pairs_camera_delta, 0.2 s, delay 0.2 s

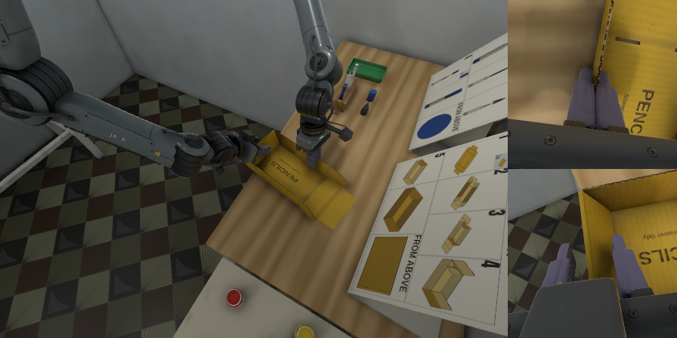R 20 -73 762, 54 -12 83, 72 57 -39, 42. L 181 -22 738, 18 68 71, -69 60 -40, 5. Base. Camera 1445, -4 -54 -84

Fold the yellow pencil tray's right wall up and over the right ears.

R: position x=-13 y=+0 z=-17 grip=+52 | L: position x=+0 y=+0 z=+0 rotation rx=+0.0 ry=+0.1 rz=-0.1 grip=-5 | base forward=+0 left=+0 turn_left=+0.0
